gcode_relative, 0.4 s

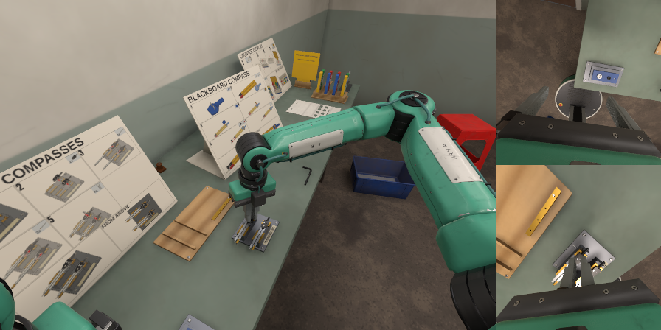R 529 -365 46, 1 2 -100, -61 -79 -2, 9. L 492 92 238, 0 0 -100, 0 -100 0, 110. Base. Camera 325 53 579, 36 -70 -61, -89 -46 0

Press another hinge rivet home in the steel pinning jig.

T1 G91 G1 X1.0 Y-0.4 Z5.5 A-1.0 B0.4 C0.0 S9.5
